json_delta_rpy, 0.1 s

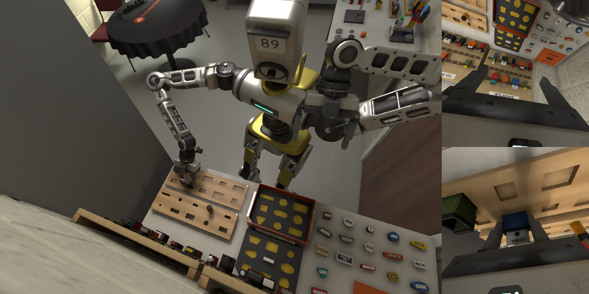R 436 -194 44, 47 16 -87, -32 95 0, 52. L 198 227 467, 49 21 -85, -40 92 0, 110. Base. Camera 565 285 969, -33 -43 -84, -64 76 -13

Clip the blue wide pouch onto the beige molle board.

{"right": {"position": {"x": 0.0, "y": 0.0, "z": 12.0}, "grip": 0.42}}
